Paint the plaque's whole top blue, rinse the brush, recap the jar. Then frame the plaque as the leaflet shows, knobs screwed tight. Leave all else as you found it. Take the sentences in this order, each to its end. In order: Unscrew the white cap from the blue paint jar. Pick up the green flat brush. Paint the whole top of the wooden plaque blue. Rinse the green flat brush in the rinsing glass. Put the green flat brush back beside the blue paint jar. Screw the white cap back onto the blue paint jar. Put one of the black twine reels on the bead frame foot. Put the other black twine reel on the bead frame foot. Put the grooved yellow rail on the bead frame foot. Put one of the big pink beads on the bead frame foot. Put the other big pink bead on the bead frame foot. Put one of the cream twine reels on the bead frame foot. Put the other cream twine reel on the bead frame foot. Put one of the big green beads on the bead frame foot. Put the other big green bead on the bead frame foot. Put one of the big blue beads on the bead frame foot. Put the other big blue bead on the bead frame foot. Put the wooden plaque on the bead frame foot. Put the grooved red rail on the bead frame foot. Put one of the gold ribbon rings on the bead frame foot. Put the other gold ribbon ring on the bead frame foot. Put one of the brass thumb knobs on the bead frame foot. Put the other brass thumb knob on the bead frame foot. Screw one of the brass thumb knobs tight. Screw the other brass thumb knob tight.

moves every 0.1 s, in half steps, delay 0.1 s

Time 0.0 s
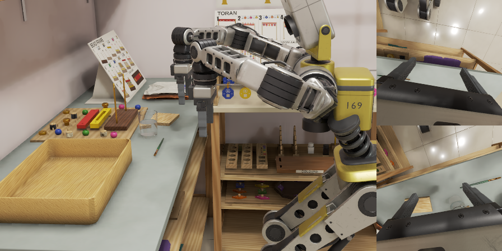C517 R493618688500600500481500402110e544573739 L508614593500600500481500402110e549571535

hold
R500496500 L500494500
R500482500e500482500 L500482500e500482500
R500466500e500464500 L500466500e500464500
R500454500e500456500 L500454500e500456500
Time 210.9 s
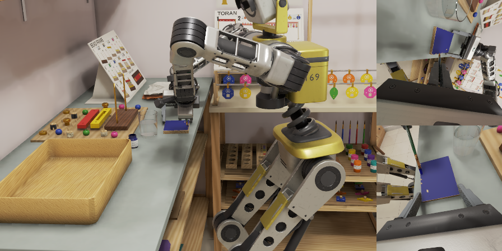C517 R485646711497567426400500504089e546577777 L494627674500563578502422563005e498549573

L501504484
L499504483
L499504483
L498504485
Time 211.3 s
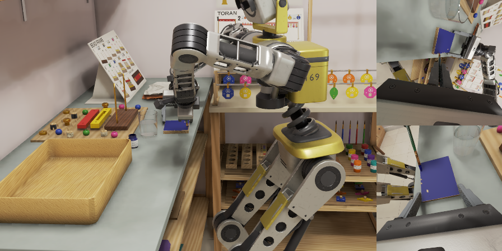C517 R485646711497567426400500504089e546577777 L494627671500563578503422563005e499552568

L498504485
L499504483
L499504483
L499504483
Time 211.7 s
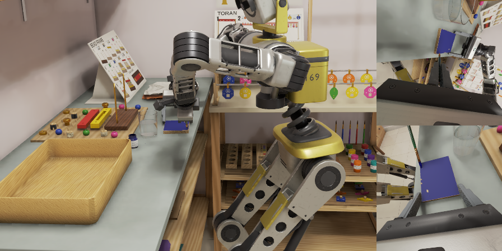C517 R485646711497567426400500504089e546577777 L494627668500562578502422562005e500555563

L499504483
L499504483
L498502485
L498492487
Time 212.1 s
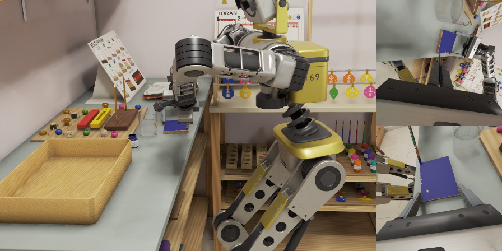C517 R485646711497567426400500504089e546577777 L494627665500563578503422563005e501558559

L500484492
L500486497
hold
hold
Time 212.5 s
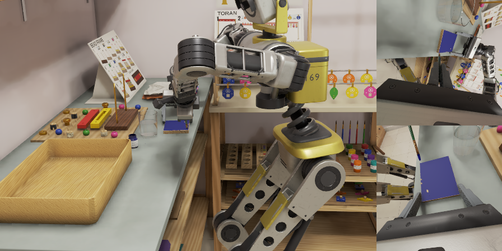C517 R485646711497567426400500504089e546577777 L494625663500565576503424565005e503557557

hold
hold
hold
hold
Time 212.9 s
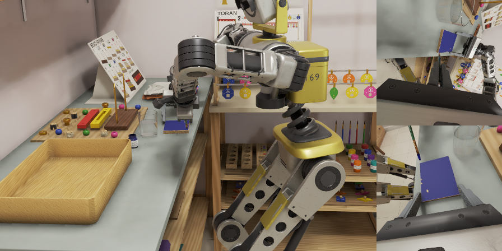C517 R485646711497567426400500504089e546577777 L494625663500564577502423564005e502557557

hold
hold
hold
hold
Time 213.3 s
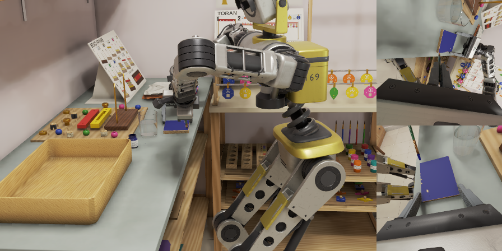C517 R485646711497567426400500504089e546577777 L494625663500564577502423564005e502557557

hold
hold
hold
hold
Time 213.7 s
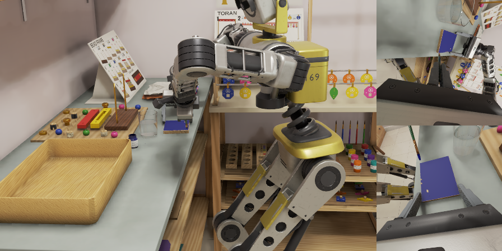C517 R485646711497567426400500504089e546577777 L494625663500564577502423564005e502557557

hold
hold
hold
hold
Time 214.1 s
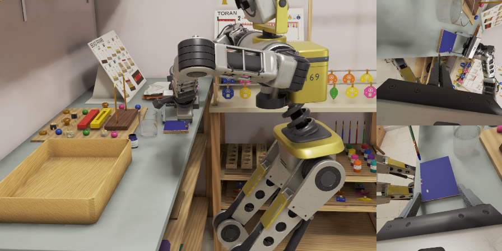C517 R485646711497567426400500504089e546577777 L493625663500564577502423564005e503557557

hold
hold
hold
hold
